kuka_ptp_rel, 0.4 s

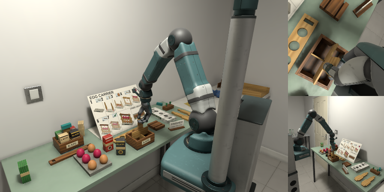R joints 19 22 119 39 92, 479 -111 157, 22 56 -80, -28 -75 -60, 0, tips 39 56 115, 20 44 116, 5 43 114. Torso joints 721. Base. Camera -169 686 692, 57 -75 -34, -79 -61 0

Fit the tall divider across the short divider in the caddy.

PTP_REL {A1 -0.04, A2 3.82, A3 0.06, A4 -3.88, A5 0.04}
